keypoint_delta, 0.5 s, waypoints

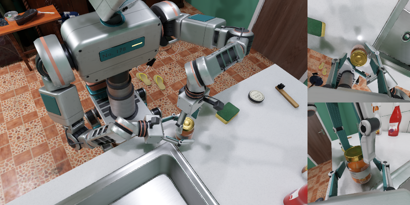R 146 753 445, 95 27 14, 15 0 -99, 99. L 139 692 444, 0 100 0, -70 0 -72, 86. Camera 807, 1 79 61, 100 -1 0

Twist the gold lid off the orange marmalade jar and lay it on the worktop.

R504501501506500460494500539 L500502500528501528472501470
